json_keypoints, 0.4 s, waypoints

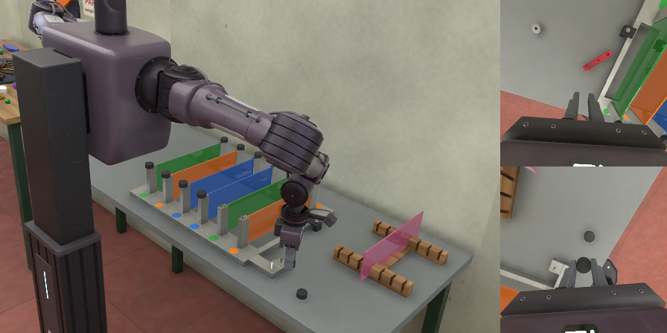R 283 -394 86, 1 0 -100, -87 -50 0, 26. L 384 358 182, 0 0 -100, 26 -97 0, 16. Base. Camera -628 -1069 891, 66 61 -44, 69 -72 6
{"right": {"points": [282.4, -393.6, 205.7, 303.2, -382.5, 85.8, 263.4, -405.5, 85.7]}, "left": {"points": [383.4, 357.6, 301.6, 388.2, 340.6, 181.5, 378.8, 375.5, 181.6]}, "base": [0.0, 0.0, 0.000]}

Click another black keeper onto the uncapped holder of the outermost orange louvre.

{"right": {"points": [297.2, -317.0, 239.2, 303.4, -309.4, 119.2, 291.7, -325.6, 119.3]}, "left": {"points": [383.1, 357.6, 301.7, 388.0, 340.6, 181.6, 378.6, 375.5, 181.7]}}
